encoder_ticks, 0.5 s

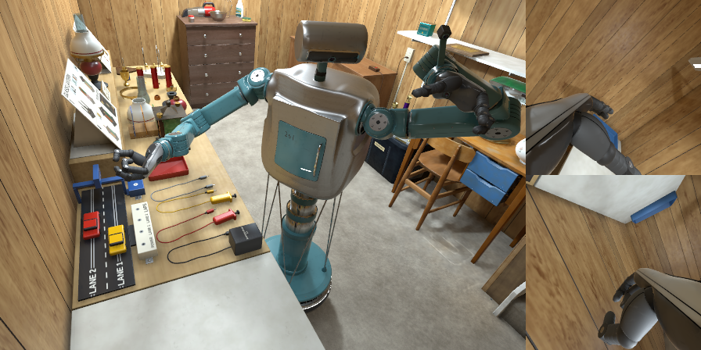R joints 57 34 -46 92 -25 -28 -35, 713 -229 388, 84 -40 37, 48 86 -15, 12, tips 17 27 106, 18 65 107, 6 43 74. L joints 34 109 24 129 62 -83 158, 410 422 658, 99 -14 -7, -13 -98 14, 96, tips 15 12 123, 21 -106 124, 4 -106 125. Torso joints 329. Base. Camera 1036 458 871, -67 -45 -59, -60 80 7
2695,2438,1521,3096,1761,1728,1648,12,17,27,106,18,65,107,6,43,74,2429,3288,2324,3519,2759,1099,3850,96,15,12,123,21,-106,124,4,-106,125,329,0,0,2048

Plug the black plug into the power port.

2691,2440,1487,3072,2161,1585,1717,13,17,27,107,18,67,108,6,43,75,2429,3288,2324,3519,2759,1099,3850,96,15,12,123,21,-106,124,4,-106,125,329,0,0,2048
